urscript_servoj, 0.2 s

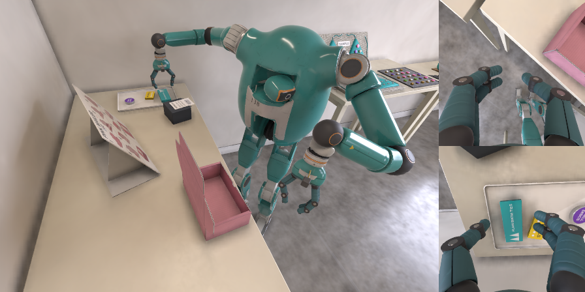R joints -49 57 54 106 79 -91 13, 81 -646 109, 2 1 -100, 81 -59 1, 75, tips 0 -47 146, 12 45 147, -12 45 147. L joints 39 50 -21 121 52 -105 139, 446 252 136, 31 -1 -95, 1 -100 2, 33, tips 0 26 145, 12 -24 146, -12 -24 146. Torso joints 484. Base. Camera 912 264 699, -64 -39 -66, -56 83 4
servoj([-0.8596, 0.9952, 0.9404, 1.8478, 1.3749, -1.5904, 0.2289]) # right
rq_move(104) # right
set_thumb([0.000, -0.047, 0.146]) # right
set_index([0.012, 0.045, 0.147]) # right
set_middle([-0.012, 0.045, 0.147]) # right
servoj([0.6727, 0.8682, -0.3638, 2.1109, 0.9042, -1.8286, 2.4305]) # left
rq_move(189) # left
set_thumb([0.000, 0.026, 0.145]) # left
set_index([0.012, -0.024, 0.146]) # left
set_middle([-0.012, -0.024, 0.146]) # left
set_torso([0.484])
set_base([0.000, 0.000, 0.0000])

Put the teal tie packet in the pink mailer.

servoj([-0.8698, 0.9966, 0.9449, 1.8138, 1.3747, -1.5895, 0.1628]) # right
rq_move(103) # right
set_middle([-0.012, 0.046, 0.147]) # right
servoj([0.6733, 0.8680, -0.3643, 2.1100, 0.9039, -1.8287, 2.4302]) # left
set_thumb([0.000, 0.025, 0.145]) # left
